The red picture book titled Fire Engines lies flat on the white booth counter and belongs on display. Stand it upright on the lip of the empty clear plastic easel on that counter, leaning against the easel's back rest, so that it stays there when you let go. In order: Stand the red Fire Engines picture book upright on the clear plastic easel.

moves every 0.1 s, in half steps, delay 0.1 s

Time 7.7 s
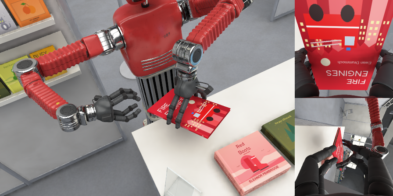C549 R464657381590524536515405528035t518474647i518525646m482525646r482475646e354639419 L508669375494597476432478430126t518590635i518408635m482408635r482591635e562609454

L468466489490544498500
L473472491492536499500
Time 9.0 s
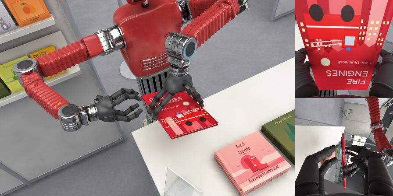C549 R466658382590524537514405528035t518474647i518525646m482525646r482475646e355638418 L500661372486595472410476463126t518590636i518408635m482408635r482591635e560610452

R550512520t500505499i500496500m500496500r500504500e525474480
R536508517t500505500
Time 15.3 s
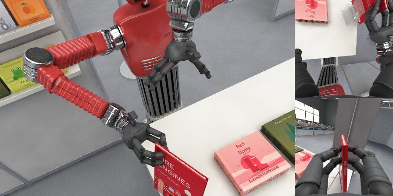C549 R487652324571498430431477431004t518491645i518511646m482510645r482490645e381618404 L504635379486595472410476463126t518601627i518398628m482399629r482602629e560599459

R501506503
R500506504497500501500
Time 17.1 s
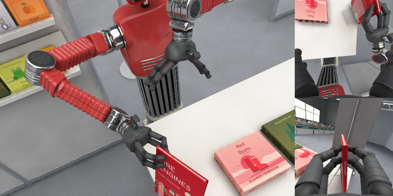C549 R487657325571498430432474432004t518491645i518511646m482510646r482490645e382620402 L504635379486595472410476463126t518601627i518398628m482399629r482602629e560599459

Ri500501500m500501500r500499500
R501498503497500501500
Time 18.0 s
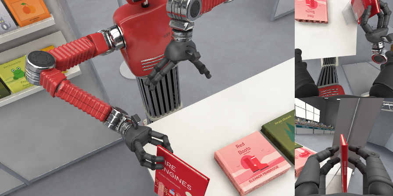C549 R487657326571497430432473432031t518476646i518523646m482523646r482477646e381620403 L504635379486595472410476463126t518601627i518398628m482399629r482602629e560599459

R458500545i500505500
R444498557
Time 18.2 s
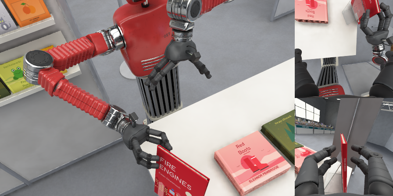C549 R484657329571497430432473432042t518471647i518529647m482528647r482471646e375621406 L504635379486595472410476463126t518601627i518398628m482399629r482602629e560599459

R435498564
R434498566
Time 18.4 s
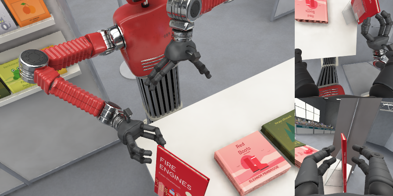C549 R477657335571497430432473432043t518471647i518530647m482529647r482470646e367623411 L504635379486595472410476463126t518601627i518398628m482399629r482602629e560599459

R441498560500500500500
R453500548
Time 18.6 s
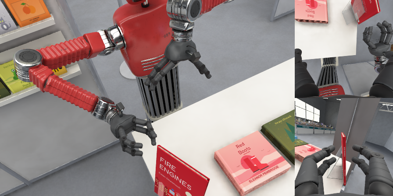C549 R471658342571497430432473432043t518470647i518530647m482529647r482470646e359627417 L504635379486595472410476463126t518601627i518398628m482399629r482602629e560599459

R466500536
R481498520
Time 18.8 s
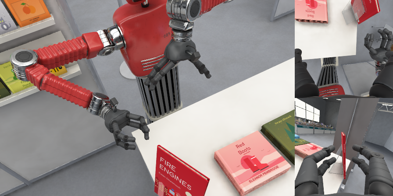C549 R467658345571497430432473432043t518470647i518530647m482529647r482470646e356629420 L504635380486595472410476463126t518601627i518398628m482399629r482602629e560599459

hold
R498498504
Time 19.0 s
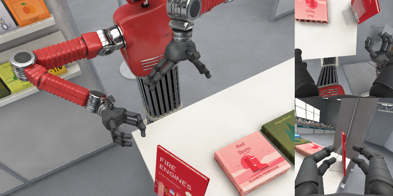C549 R465658348571497430432473432043t518470647i518530647m482529647r482470646e353631423 L504635379486595472410476463126t518601627i518398628m482399629r482602629e560599459

hold
hold
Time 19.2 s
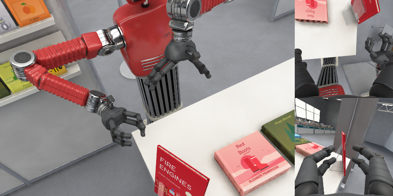C549 R465658348571497430432473432043t518470647i518530647m482529647r482470646e353631423 L504635379486595472410476463126t518601627i518398628m482399629r482602629e560599459

hold
hold
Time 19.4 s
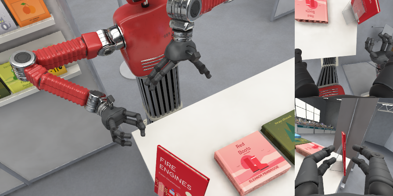C549 R465658348571497430432473432043t518470647i518530647m482529647r482470646e353631423 L504635379486595472410476463126t518601627i518398628m482399629r482602629e560599459

hold
hold
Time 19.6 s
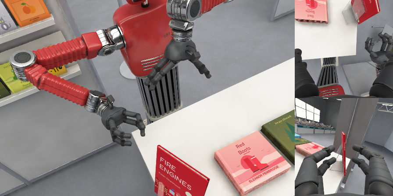C549 R465658348571497430432473432043t518470647i518530647m482529647r482470646e353631423 L504635379486595472410476463126t518601627i518398628m482399629r482602629e560599459

hold
hold
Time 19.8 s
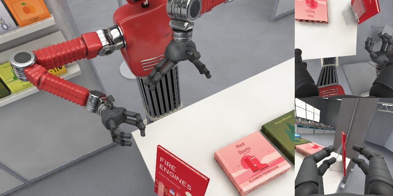C549 R465658348571497430432473432043t518470647i518530647m482529647r482470646e353631423 L504635379486595472410476463126t518601627i518398628m482399629r482602629e560599459

hold
hold
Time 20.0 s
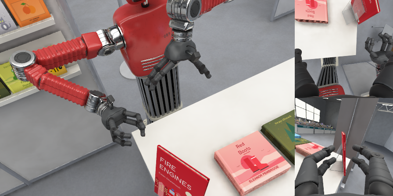C549 R465658348571497430432473432043t518470647i518530647m482529647r482470646e353631423 L504635379486595472410476463126t518601627i518398628m482399629r482602629e560599459

done
